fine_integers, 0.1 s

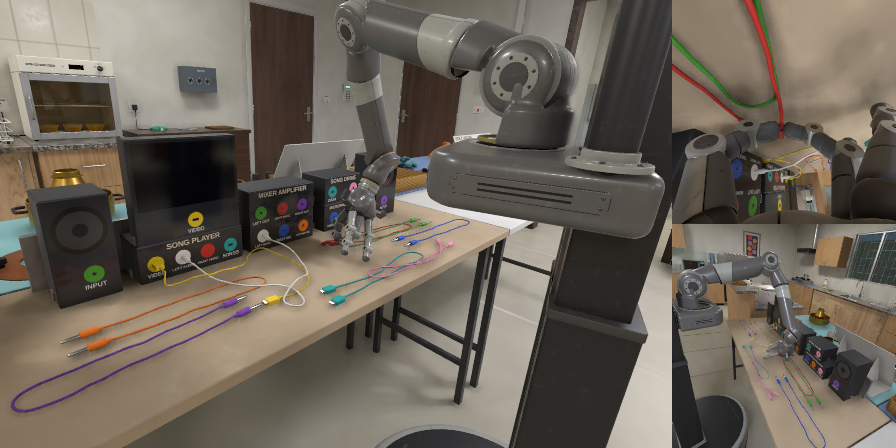R 504 -193 21, 23 45 -86, -82 57 8, 4, tips 0 -18 157, 30 115 165, 0 10 160, -30 99 175. Base. Camera -7 718 437, 47 -82 -32, -86 -51 4
50394,-19280,2103,-12122,23918,4322,398,0,-1773,15736,3034,11458,16486,0,955,16049,-3034,9856,17506,0,0,0

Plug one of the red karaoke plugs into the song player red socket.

50343,-19248,4391,-12121,23933,4350,0,0,-71,14636,3034,10645,16997,0,-1744,14049,-3034,9463,17653,4,0,-1
